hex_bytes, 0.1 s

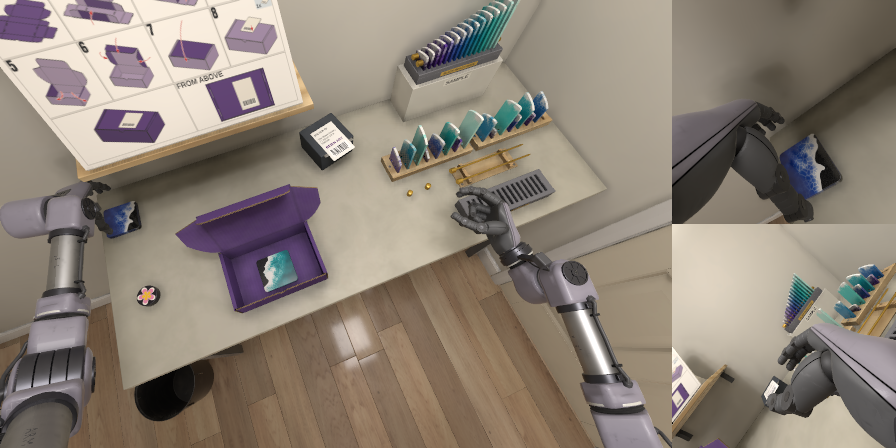R 274 611 282, -93 0 38, 38 0 93, 44, tips 15 17 124, 23 76 126, 5 76 125, -11 40 66, -27 38 59. L -604 737 327, 0 100 0, 38 0 -92, 96, tips 15 17 120, 27 -111 122, 5 -111 123, -17 -111 119, -40 -105 101. Base. Head 0 69. Camera 1661, 0 93 36, 100 0 0

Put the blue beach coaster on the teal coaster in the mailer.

8008008008008008008998008008008008008008008008008008008008008008007F780084C800800800000800800800800800800800800800800800800800800800800800800800800
